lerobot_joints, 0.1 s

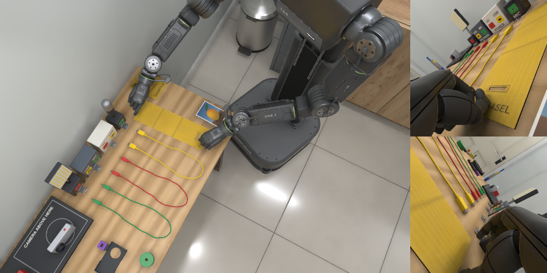R joints 29 28 -40 47 103 -14 -83, 620 -278 22, 40 -5 -91, 78 55 31, 31, tips 11 9 105, 13 69 106, 5 36 63, -8 33 56, -18 33 50. L joints 8 2 -39 68 -42 -27 60, 502 1 -7, 34 -8 -94, -92 19 -35, 0, tips 29 -56 84, 17 -35 53, 4 -34 54, -8 -31 50, -19 -31 46. Torso joints 838. Base. Camera 781 357 1345, -21 -26 -94, -78 63 0
{"right_j1.pos": 29.5, "right_j2.pos": 28.1, "right_j3.pos": -40.3, "right_j4.pos": 46.9, "right_j5.pos": 102.9, "right_j6.pos": -13.8, "right_j7.pos": -83.2, "right_grip.pos": 39, "right_thumb_x.pos": 11.4, "right_thumb_y.pos": 8.9, "right_thumb_z.pos": 104.7, "right_index_x.pos": 12.8, "right_index_y.pos": 69.4, "right_index_z.pos": 105.6, "right_middle_x.pos": 5.0, "right_middle_y.pos": 36.3, "right_middle_z.pos": 62.6, "right_ring_x.pos": -8.4, "right_ring_y.pos": 33.5, "right_ring_z.pos": 55.7, "right_little_x.pos": -18.1, "right_little_y.pos": 33.1, "right_little_z.pos": 50.1, "left_j1.pos": 7.9, "left_j2.pos": 2.0, "left_j3.pos": -38.6, "left_j4.pos": 68.3, "left_j5.pos": -42.4, "left_j6.pos": -27.1, "left_j7.pos": 60.0, "left_grip.pos": 0, "left_thumb_x.pos": 28.9, "left_thumb_y.pos": -56.0, "left_thumb_z.pos": 84.5, "left_index_x.pos": 17.0, "left_index_y.pos": -35.3, "left_index_z.pos": 53.2, "left_middle_x.pos": 4.3, "left_middle_y.pos": -34.2, "left_middle_z.pos": 53.9, "left_ring_x.pos": -8.2, "left_ring_y.pos": -31.2, "left_ring_z.pos": 49.6, "left_little_x.pos": -18.7, "left_little_y.pos": -31.3, "left_little_z.pos": 46.1, "t1.pos": 837.9, "forward.pos": 0.0, "left.pos": 0.0, "turn_left.pos": 0.0}

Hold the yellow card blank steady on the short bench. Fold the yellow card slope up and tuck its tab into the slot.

{"right_j1.pos": 29.2, "right_j2.pos": 28.9, "right_j3.pos": -42.9, "right_j4.pos": 49.0, "right_j5.pos": 101.1, "right_j6.pos": -11.9, "right_j7.pos": -79.0, "right_grip.pos": 39, "right_thumb_x.pos": 13.4, "right_thumb_y.pos": 8.9, "right_thumb_z.pos": 103.7, "right_index_x.pos": 12.8, "right_index_y.pos": 69.5, "right_index_z.pos": 105.6, "right_middle_x.pos": 5.1, "right_middle_y.pos": 36.3, "right_middle_z.pos": 62.7, "right_ring_x.pos": -8.4, "right_ring_y.pos": 33.5, "right_ring_z.pos": 54.9, "right_little_x.pos": -17.8, "right_little_y.pos": 33.2, "right_little_z.pos": 50.1, "left_j1.pos": 8.0, "left_j2.pos": 1.5, "left_j3.pos": -38.3, "left_j4.pos": 67.2, "left_j5.pos": -43.5, "left_j6.pos": -26.7, "left_j7.pos": 60.6, "left_grip.pos": 0, "left_thumb_x.pos": 27.9, "left_thumb_y.pos": -53.0, "left_thumb_z.pos": 87.4, "left_index_x.pos": 17.0, "left_index_y.pos": -35.2, "left_index_z.pos": 53.1, "left_middle_x.pos": 4.3, "left_middle_y.pos": -34.2, "left_middle_z.pos": 53.8, "left_ring_x.pos": -8.4, "left_ring_y.pos": -31.2, "left_ring_z.pos": 50.3, "left_little_x.pos": -18.6, "left_little_y.pos": -31.3, "left_little_z.pos": 46.1, "t1.pos": 837.6, "forward.pos": 0.0, "left.pos": 0.0, "turn_left.pos": 0.0}
